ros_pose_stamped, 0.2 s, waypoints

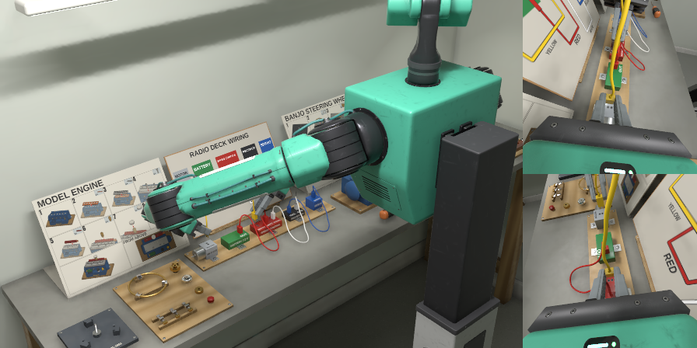R 612 81 87, -1 69 -72, 100 1 0, 16. L 611 285 100, 2 -75 -66, -100 -2 0, 16. Base. Camera -846 1154 1202, 70 -53 -48, -61 -79 -3
right_pose: {position: {x: 0.6121, y: 0.0815, z: 0.0869}, orientation: {x: -0.653, y: -0.660, z: -0.262, w: 0.265}}
right_gripper: {position: 0.0156}
left_pose: {position: {x: 0.6105, y: 0.2852, z: 0.1000}, orientation: {x: 0.650, y: -0.640, z: 0.294, w: 0.286}}
left_gripper: {position: 0.0157}
base: {forward: 0.0000, left: 0.0000, turn_left: 0.000}

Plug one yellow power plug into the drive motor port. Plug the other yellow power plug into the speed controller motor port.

right_pose: {position: {x: 0.6081, y: 0.0749, z: 0.0779}, orientation: {x: -0.652, y: -0.659, z: -0.265, w: 0.265}}
right_gripper: {position: 0.0000}
left_pose: {position: {x: 0.6048, y: 0.2890, z: 0.0904}, orientation: {x: 0.652, y: -0.641, z: 0.289, w: 0.283}}
left_gripper: {position: 0.0000}
